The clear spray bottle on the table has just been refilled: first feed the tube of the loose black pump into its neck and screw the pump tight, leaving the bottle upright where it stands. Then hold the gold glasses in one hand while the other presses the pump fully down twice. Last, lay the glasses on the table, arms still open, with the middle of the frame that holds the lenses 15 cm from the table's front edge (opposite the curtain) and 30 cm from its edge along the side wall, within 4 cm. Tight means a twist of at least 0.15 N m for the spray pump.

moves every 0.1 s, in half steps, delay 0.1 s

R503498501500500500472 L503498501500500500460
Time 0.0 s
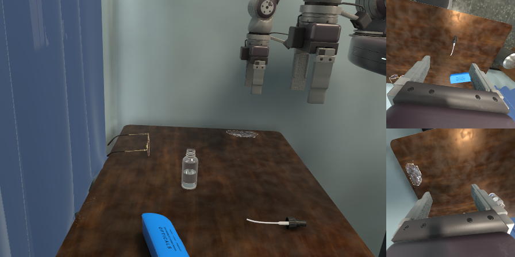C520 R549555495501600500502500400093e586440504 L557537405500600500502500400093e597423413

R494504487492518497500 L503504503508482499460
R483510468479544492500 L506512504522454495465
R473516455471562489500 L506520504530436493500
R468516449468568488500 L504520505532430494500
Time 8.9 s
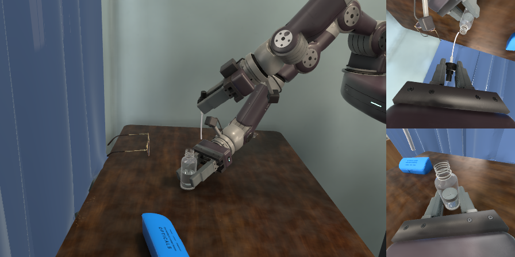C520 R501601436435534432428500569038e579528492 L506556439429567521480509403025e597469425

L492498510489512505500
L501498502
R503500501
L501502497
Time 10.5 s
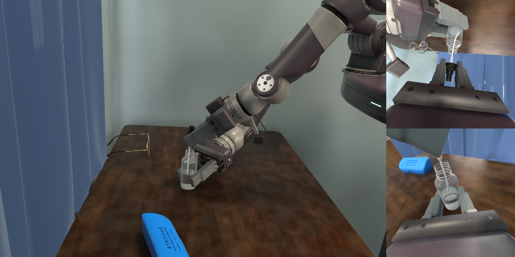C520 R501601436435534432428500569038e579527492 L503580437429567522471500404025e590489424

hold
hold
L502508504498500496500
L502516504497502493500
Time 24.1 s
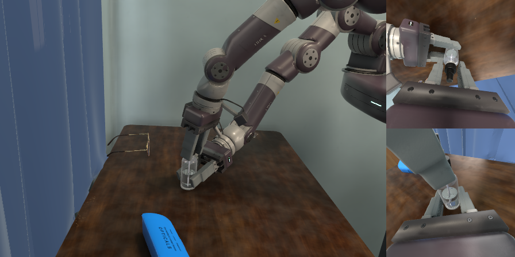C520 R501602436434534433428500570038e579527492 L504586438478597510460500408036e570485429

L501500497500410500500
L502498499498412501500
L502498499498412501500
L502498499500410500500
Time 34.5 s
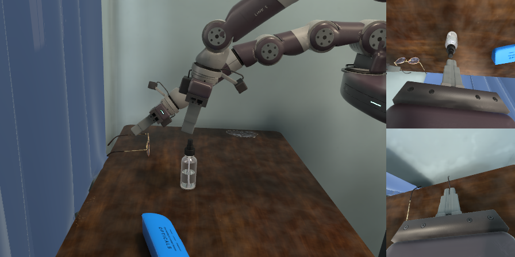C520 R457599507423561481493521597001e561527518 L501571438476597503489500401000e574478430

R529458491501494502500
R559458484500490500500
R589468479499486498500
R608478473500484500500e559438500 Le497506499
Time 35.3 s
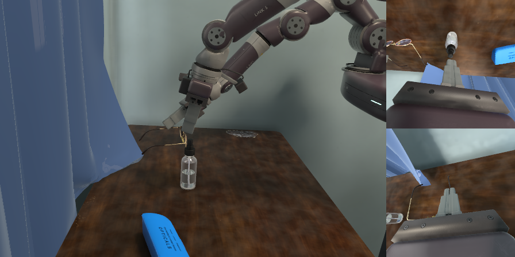C520 R490589500427560468476521595001e583504517 L501571438476597503489500401000e574479430

R629492466499478498500 L502496499
R629492466499478498500
R629492466500478500500
R628492466500478500500
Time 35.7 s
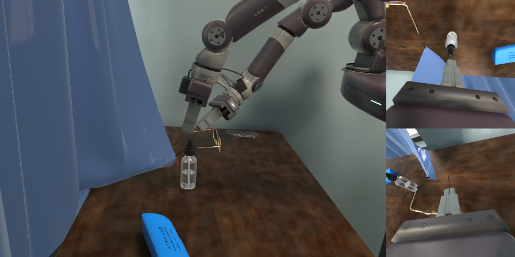C520 R520587492433560457461520590001e597494517 L501571438476597503489500401000e574479430

R622492469499478498500
R579494480
R531498490497494499500
hold
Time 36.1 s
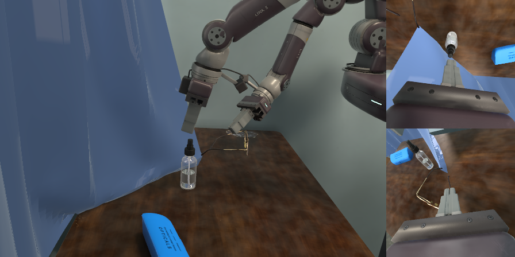C520 R536586488437561451453520586001e600488517 L501571438476597503489500401000e574479430

hold
R502498499500498500500
hold
hold
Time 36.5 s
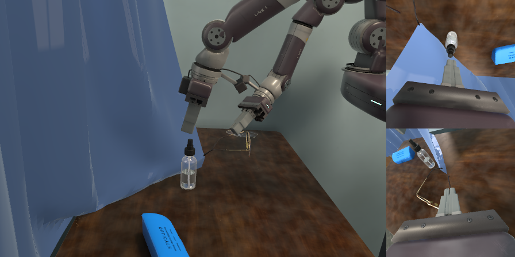C520 R536586488438560450452521585001e600488517 L501571438476597503489500401000e574479430

hold
hold
hold
hold
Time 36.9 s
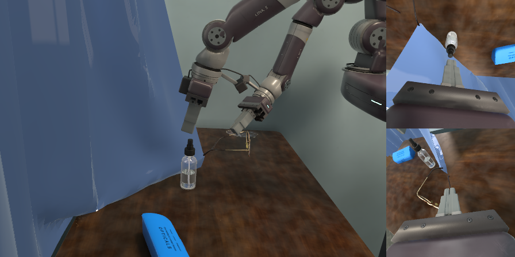C520 R536586488438560450452521585001e600488517 L501571438476597503489500401000e574479430

hold
hold
hold
hold
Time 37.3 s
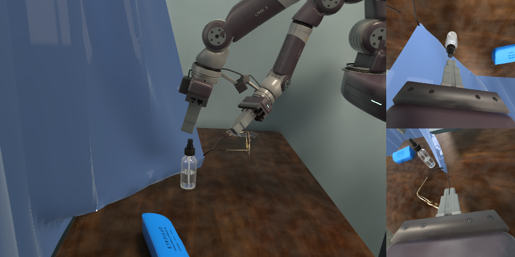C520 R536586488438560450452521585001e600488517 L501571438476597503489500401000e574479430

hold
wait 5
L525502526494482496536
L549506550488462492500
L557506564484456494500
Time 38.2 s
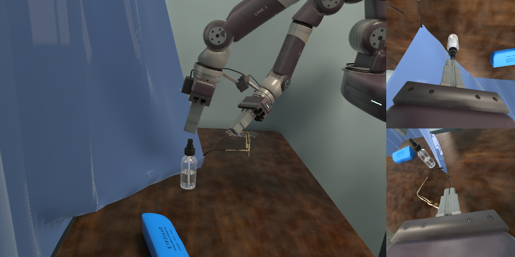C520 R536586488438560450452521585001e600488517 L507572445480598494506495400036e575478435

L555506563484456498500
L547510560485458505500
L538516555484458509500
L523524551486460513500
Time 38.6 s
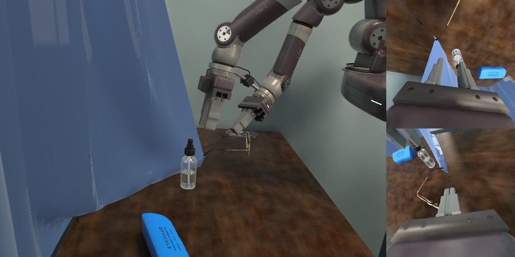C520 R536586488438560450452521585001e600488517 L515574456481596478532485407036e579479447

L506532548486460517500
L494540545488460521500
L486540537491464524500
L490524522494478516500
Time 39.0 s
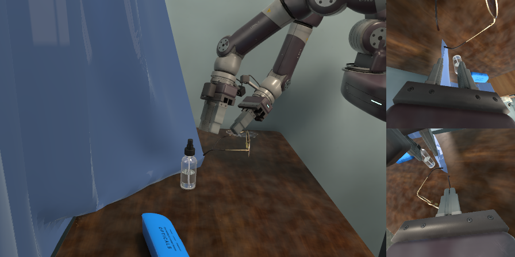C520 R536587488438560450452521585001e600488517 L514582466476590463559483421036e579492458

L496508506
L502498499501500502500
L501498497
L501500497
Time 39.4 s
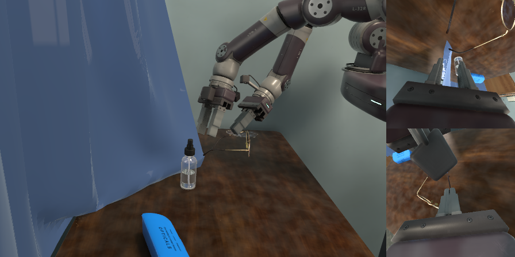C520 R536586488438560450452521585001e600488517 L514584467475589461562484423036e578494460

Re500500500 L493512490499500498500e488508499
L488524483e479520498
L485528481497500497500e483530497
L485526481
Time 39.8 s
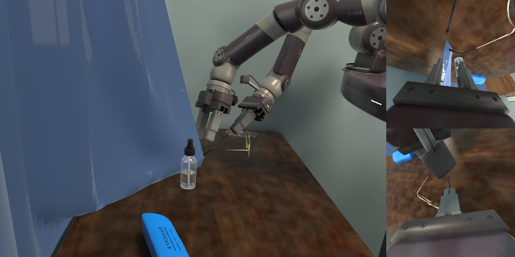C520 R536587488438560450452521585001e600488517 L511588464477589460562482424036e576498459

L485522481497500499500
L487516482
L492508488
hold
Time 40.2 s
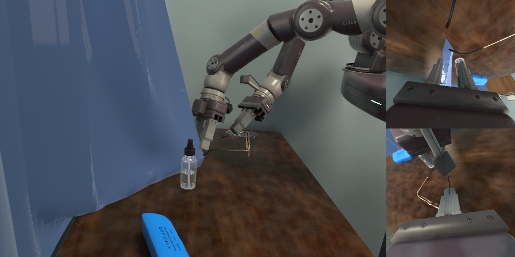C520 R536587488438560450452521585001e600488517 L508592461477588459562481424036e573503458

hold
L502498499500500500464
hold
hold
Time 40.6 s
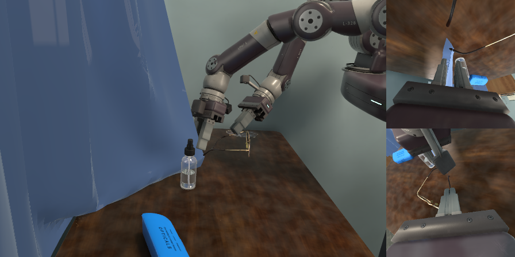C520 R536586488438560450452521585001e600488517 L508592461477588459562481424005e573503458

hold
R500498500500502500500 L504498498
R495498509500506500500e494500501
R486498517500512500500e487496501
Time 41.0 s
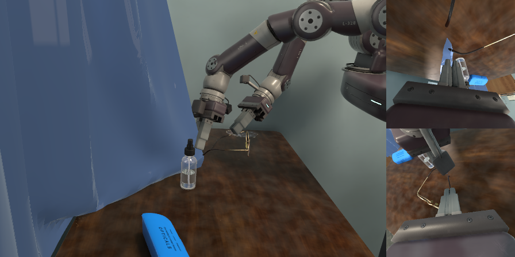C520 R535586490437560452454521586001e599488517 L508592461477588459562481424005e573503458

R478498523500518500500
R475498527500520500500
R473496528500522500500
R471496528501524502500
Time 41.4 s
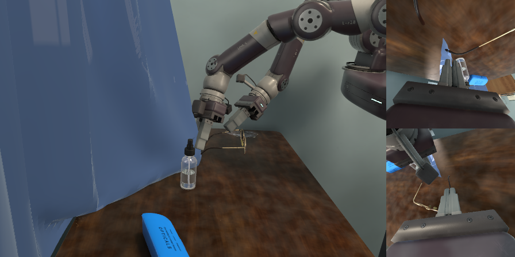C520 R529586496430560462468521592001e598488517 L508592461477588459562481424005e573503458

R472498526503522501500
R475498522502518499500
R488496517500512500500
R501494513
